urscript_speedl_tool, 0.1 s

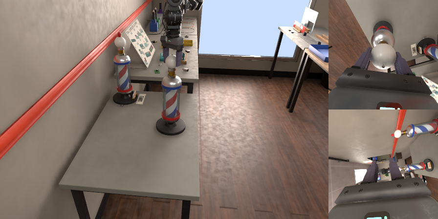R 61 295 1747, -66 0 -75, 0 100 0, 34. L 40 432 1110, 0 100 0, -77 0 64, 65. Base. Camera 822, 0 54 84, 100 0 0

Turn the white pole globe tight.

speedl(in_tool([0.000, 0.000, 0.000, 0.00, 0.00, 0.00]), a=5) # right
rq_move(162) # right
speedl(in_tool([0.000, 0.000, 0.000, -0.01, 0.01, 2.02]), a=5) # left
rq_move(88) # left
set_base([0.000, 0.000, 0.00])
